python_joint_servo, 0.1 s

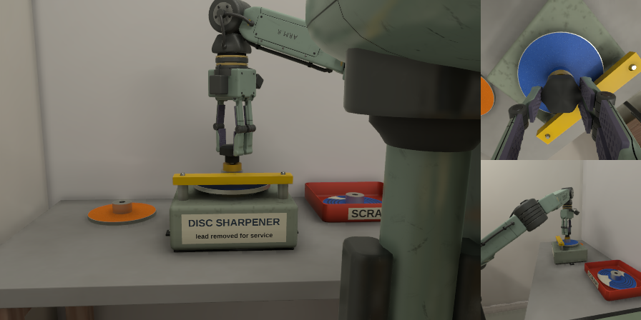R joints 13 122 -81 68 -62 109 105, 710 250 185, -1 0 -100, -68 -73 0, 47. Torso joints 605. Camera -129 240 304, 98 -1 -18, -1 -100 0
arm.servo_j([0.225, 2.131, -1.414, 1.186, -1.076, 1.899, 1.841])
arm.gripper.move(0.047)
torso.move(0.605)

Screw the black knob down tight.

arm.servo_j([0.229, 2.136, -1.420, 1.190, -1.068, 1.890, 2.318])
arm.gripper.move(0.045)
